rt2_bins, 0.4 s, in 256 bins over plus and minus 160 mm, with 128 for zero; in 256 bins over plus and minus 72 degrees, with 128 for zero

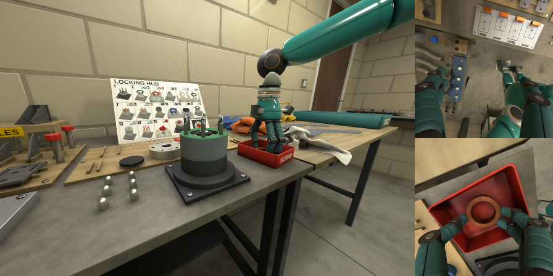R 372 -443 877, 0 0 -100, -90 45 0, 52, tips 0 -37 145, 12 35 147, -12 29 147. L 339 403 1263, 0 0 -100, 0 -100 0, 126, tips 0 75 145, 12 -74 147, -12 -74 147. Base. Head -40 15. Camera 175 -60 1019, 74 -62 -26, -64 -77 0

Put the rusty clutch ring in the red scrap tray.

0 128 128 128 128 128 128 128 128 125 128 128 131 128 128 135 128 128 128 128 128 128 128 0 128 128 128 128 128 128 128 128 128 128 128 128 128 128
